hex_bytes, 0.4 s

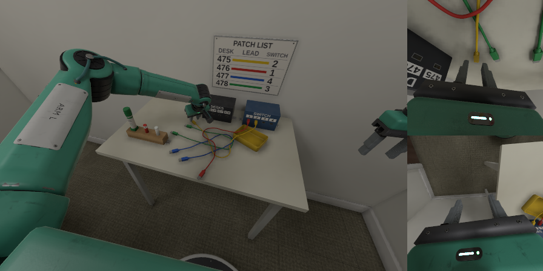R 492 327 276, -1 100 0, -98 -1 19, 60. L -51 491 653, -20 88 43, -90 1 -43, 29. Camera 532, 0 69 72, 100 0 0

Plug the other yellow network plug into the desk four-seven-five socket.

8008008008008008007588808108E7800800800BC0
